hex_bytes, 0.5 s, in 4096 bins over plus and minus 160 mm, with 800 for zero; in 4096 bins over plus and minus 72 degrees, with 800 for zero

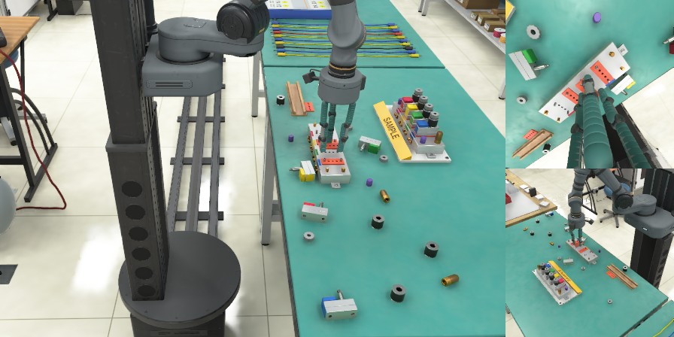R 222 700 1096, 0 100 0, 4 0 -100, 36. Base. Camera 759, 2 58 81, 100 -3 0

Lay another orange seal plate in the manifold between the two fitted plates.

8157FF87E800800800C1E800800800
